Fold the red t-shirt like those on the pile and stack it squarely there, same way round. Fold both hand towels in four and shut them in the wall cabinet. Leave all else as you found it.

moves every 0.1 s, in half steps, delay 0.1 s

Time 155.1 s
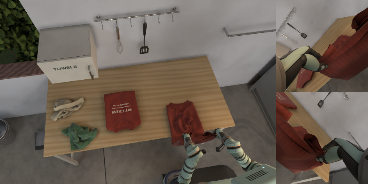C562 R631822343498599514484486598001t512531605i518544606m503545607e685834291 L579822335498599513516513402000t513466604i518455606m504454607e569837258

B541500500
B529500500
B516501500
hold
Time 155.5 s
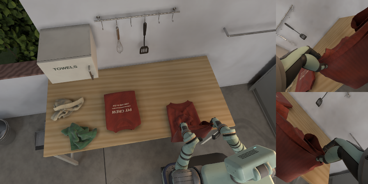C562 R629822360498599514484486598001t512531605i518544606m503545607e681834309 L576822352498599513516513402000t513466604i518455606m504455607e566837277

hold
hold
hold
hold
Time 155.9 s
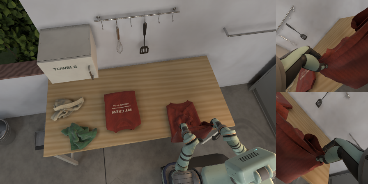C562 R629821358498599514484485598001t512531605i518544606m503545607e681834309 L576821349498599514516514402000t513466604i518455606m504455607e566837277

hold
hold
hold
hold
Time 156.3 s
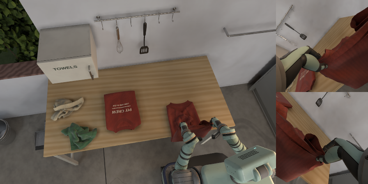C562 R629822359498599514484486598001t512531605i518544606m503545607e681834310 L576822351498599513516513402000t513466604i518455606m504455607e566837277

hold
R493498529497500500500 L493498529497500500500e481496533
R487498558494500499500 L487498558494500499500e461488563
R483498570493500500500e497474558 L483500570494500499500e451484570
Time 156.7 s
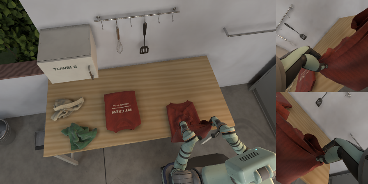C562 R628821363498599513484487598001t512531605i518544606m503545607e681833312 L576821354498599512516512402000t513466604i518455606m504455607e565837280

R484500572493500500500e503470561 L483502570494500499500e443480569
R486510571492500499500e507468556 L484510572493502497500e428472567
R487520572492500499500 L487518572491502497500e412462566
R488526574490500500500 L487524575491500497500e424456563
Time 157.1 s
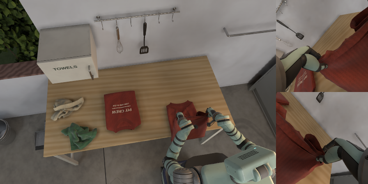C562 R624824379499600506484494599001t512531605i518544606m503545607e680827324 L572824371499600506516506401000t513466604i518454606m504455607e552832295

R489528576490500500500 L487530575491500497500e453460552
R490538573492500499500 L486540571492500499500e471468539
R491548567494500499500 L488548567494500499500e478474532
R490552563496500501500 L490552563496500498500e485474530
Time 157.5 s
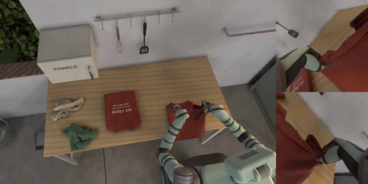C562 R621834397501600497484503599001t512531605i518544606m503545606e681818336 L569834389500600497516497401000t513466604i518455606m504455607e540822309

R491554560496500501500 L490554558496500498500
R492558552496500501500 L491558550496500498500
R494562541497498500500 L493562539497500500500
R495562535497498500500 L494564533497500500500
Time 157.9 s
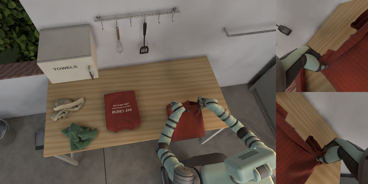C562 R620845408501600493484507599001t512531605i518544606m503545606e679815340 L567845400501600493516493402000t513466604i518455606m504455607e540818314

R496560532497500500500 L496562529497500500500
R498552521 L498552521
R499540513 L499540513
R499534508 L499534508
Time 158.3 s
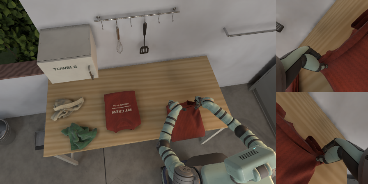C562 R619859415501600491484509598001t512531605i518544606m503545606e674812342 L566859406501600491516491402000t513466604i518455606m504455607e542816318

R500530507 L500530507
R500516503 L500518503
R500502500
hold
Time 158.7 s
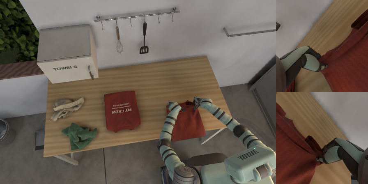C562 R618863416501600492484509598001t512531605i518544606m503545606e673812342 L566864407501600492516491402000t513466604i518455606m504455607e543815318

hold
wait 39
R500506500 L500506503
R500516503503500500500 L498514504503500500500
R497518507 L499518506
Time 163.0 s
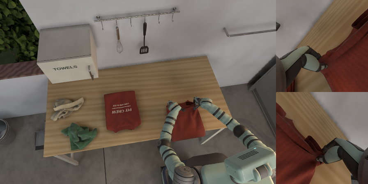C562 R618865416501600492484508598001t512531605i518544606m503545606e672812342 L566865408501600492516492402000t513466604i518455606m504455607e543815319

R499518506503500500500 L499518506503502500500
R498516504504500502500 L499516506504502499500
R498516504506500501500 L500516503504500499500t505465479
R500508503t504531484i498480489m501488493 L500508503t503473486i497522489m501512493
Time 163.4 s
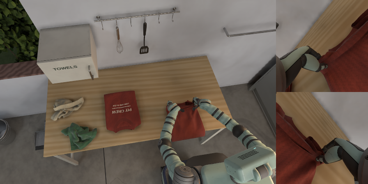C562 R618870418501600494484506599001t512531605i518544606m503545606e670812342 L566870410501600494516494401000t513466604i518455606m504455607e544815319

R500500503503500500500t502516494i499492496m501495497 L500500503504500502500t501488495i499510495m500505496
R500496503503500500500t500499499i500506499m501505499 L500498503504500502500t500504500i500494500m499496498
R500496503503500500500t500502499i500501499m502501499 L500496503504500499500t499501500i499499499m497500498
R500498503504500502500t500496499i500506499m501506499 L500496503504500499500t499507500i499494498m498494498
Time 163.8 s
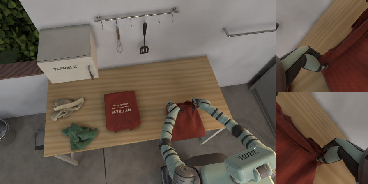C562 R618870419501600496484504599002t513531605i518546606m503546606e670812342 L565871411500600496516496401001t513467604i519453606m504453606e545815319

R501498502506500501500t500498499i500503499m501503499 L498496501t499504500i499498498m499497499
R501496502t500492499i500509499m501509499 L500496503503500500500t499510500i499492498m499492500
R500496503503500500500t500496500i500504500m500503500 L500496503506500501500t500504500i500497500m500497501
R500496503503500500500t500493501i500507501m499506501 L501496502t500507500i500493501m501493501
